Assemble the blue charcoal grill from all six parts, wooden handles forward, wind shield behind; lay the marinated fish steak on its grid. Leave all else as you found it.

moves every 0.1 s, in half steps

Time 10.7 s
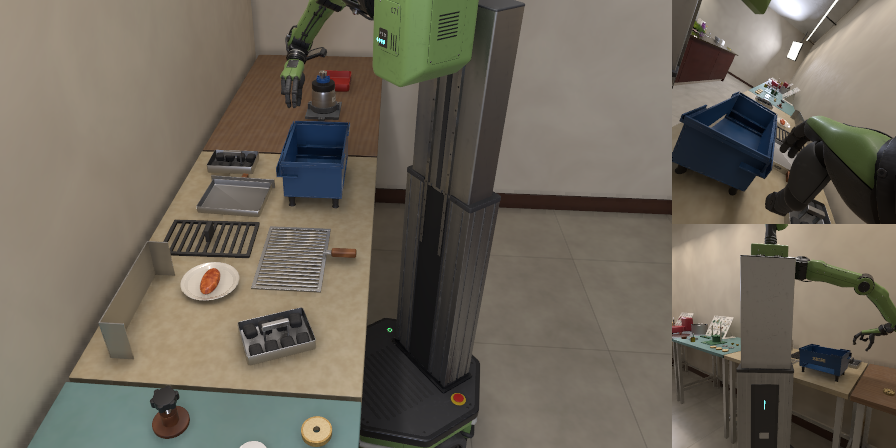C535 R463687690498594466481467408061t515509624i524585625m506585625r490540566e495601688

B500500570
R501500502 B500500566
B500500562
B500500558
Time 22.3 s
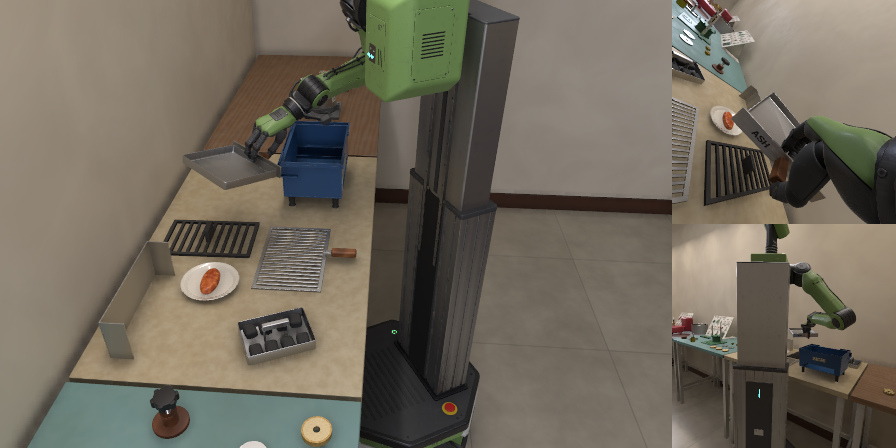C535 R449684601456590496435465433038t515522624i524575625m507575625r490543555e534645675

Re487516506 B505500416
Re490516507 B505500418
Re492518506 B505500421
Re492518506 B504500425
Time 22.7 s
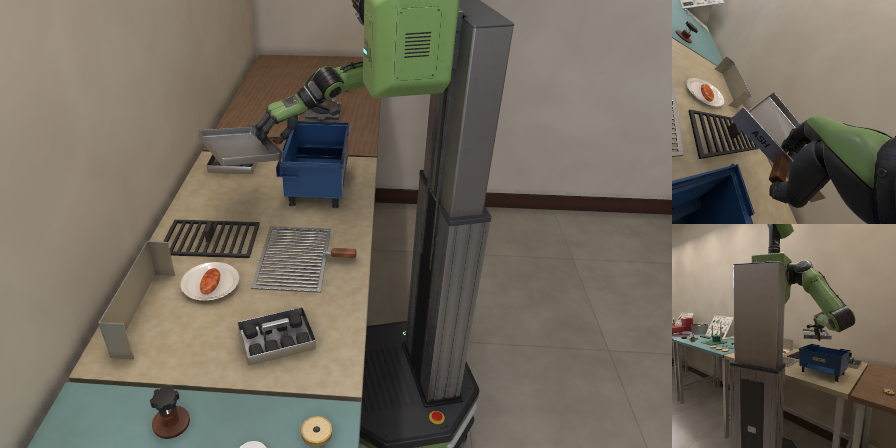C535 R455684624457590507420465451038t515522624i524575625m507575625r490543555e555644676

Re492518506 B504500430
Re493516508 B504500436
Re493516508 B504500442
Re493516508 B503500448
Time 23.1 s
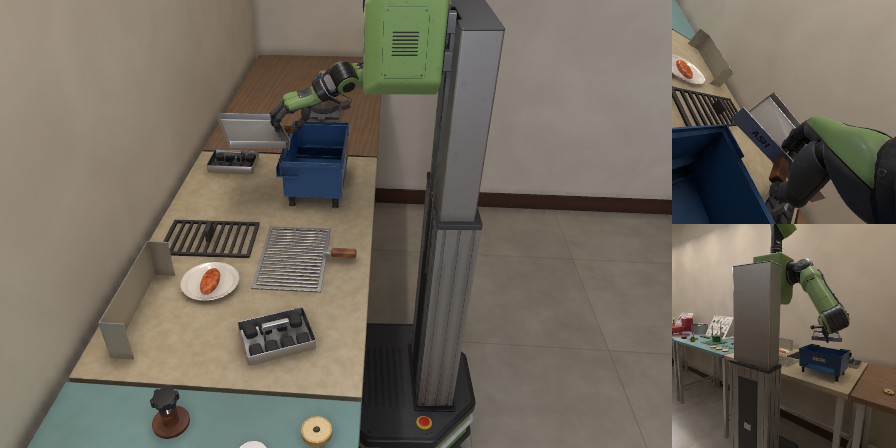C535 R464684641459590515412465467038t515522624i524575625m507575625r490543555e572644673

Re493516508 B503500456
Re493516508 B502500464
Re495516509 B502500473
Re495516509 B501500481
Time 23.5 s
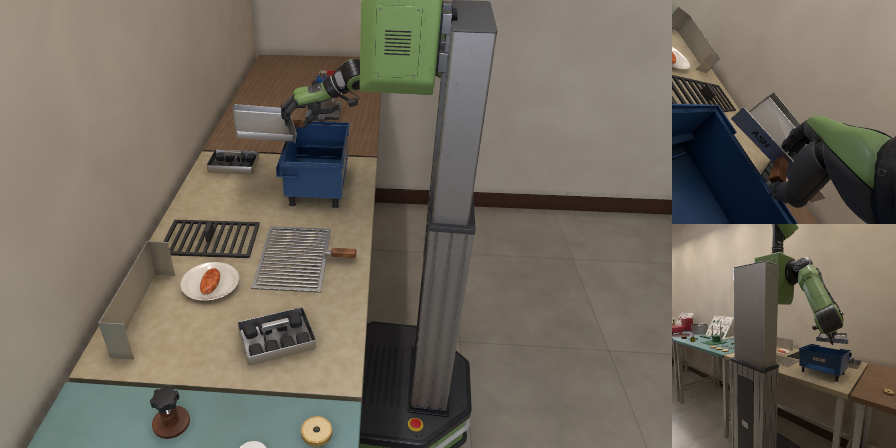C535 R471684650461590519409465477038t515522624i524575625m507575625r490543555e581644670

Re495516509 B501500490
Rt504541483i498478495e495516509 B497500496
R497498495e495516509 B489500497
Re495516509 B478500493
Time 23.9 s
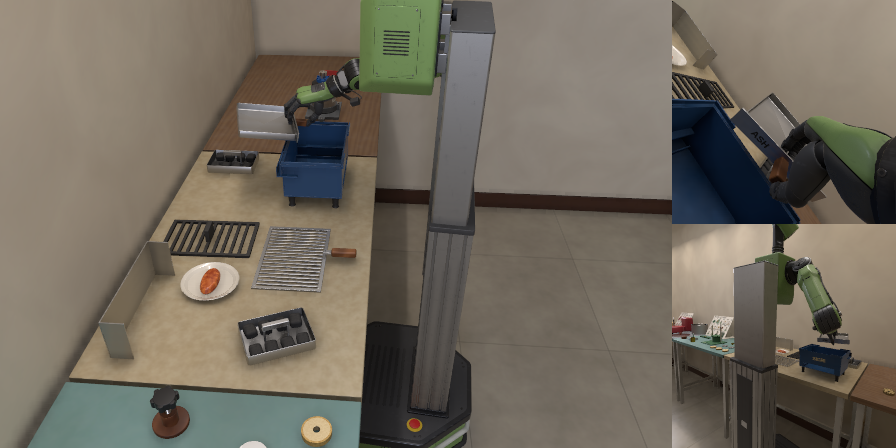C535 R473684652462590520408466479038t515522624i524575625m507575625r490543555e585645669

R505496496 B466500489
Re500504496 B456500485
Re498508505 B447501481
R502500495501498502500e493516519 B440501477
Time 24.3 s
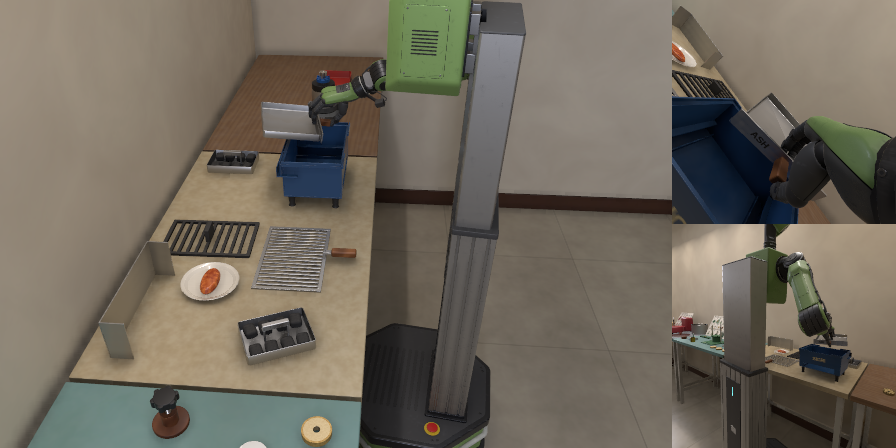C535 R494684651462590522408465483038t514522624i524575626m507575625r490543555e606645662

Re492514521 B435501476
R497496499499500503500 B432501475
B432502474
B434501475
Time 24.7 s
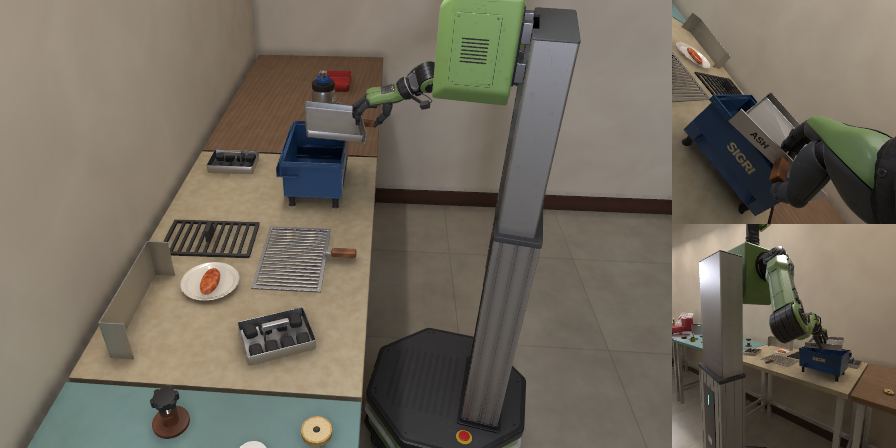C535 R527684649464590525407465490038t514522624i524575626m507575625r490543555e639646655

B439501477
B445501479
B453501481
B463501486
